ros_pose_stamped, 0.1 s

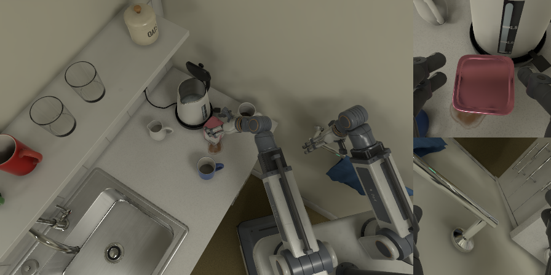R 429 -73 1082, 0 0 -100, 0 100 0, 126, tips 0 -75 146, 12 74 147, -12 74 147. L 632 323 1057, 49 53 -69, 65 -75 -12, 77, tips 0 47 145, 12 -46 146, -12 -47 147. Camera 143 467 2137, 37 -8 -93, -23 -97 0
right_pose: {position: {x: 0.4292, y: -0.0734, z: 1.0816}, orientation: {x: 0.000, y: -1.000, z: 0.000, w: 0.000}}
right_gripper: {position: 0.1261}
right_thumb: {thumb_x: 0.0000, thumb_y: -0.0749, thumb_z: 0.1456}
right_index: {index_x: 0.0115, index_y: 0.0736, index_z: 0.1467}
right_middle: {middle_x: -0.0115, middle_y: 0.0736, middle_z: 0.1467}
left_pose: {position: {x: 0.6321, y: 0.3231, z: 1.0572}, orientation: {x: -0.870, y: -0.298, z: -0.345, w: 0.189}}
left_gripper: {position: 0.0765}
left_thumb: {thumb_x: 0.0000, thumb_y: 0.0473, thumb_z: 0.1453}
left_index: {index_x: 0.0115, index_y: -0.0456, index_z: 0.1464}
left_middle: {middle_x: -0.0115, middle_y: -0.0469, middle_z: 0.1468}

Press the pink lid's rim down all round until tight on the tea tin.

left_pose: {position: {x: 0.6371, y: 0.3285, z: 1.0559}, orientation: {x: -0.870, y: -0.299, z: -0.345, w: 0.189}}
left_gripper: {position: 0.0598}
left_thumb: {thumb_x: 0.0000, thumb_y: 0.0403, thumb_z: 0.1453}
left_index: {index_x: 0.0115, index_y: -0.0336, index_z: 0.1464}
left_middle: {middle_x: -0.0115, middle_y: -0.0349, middle_z: 0.1468}
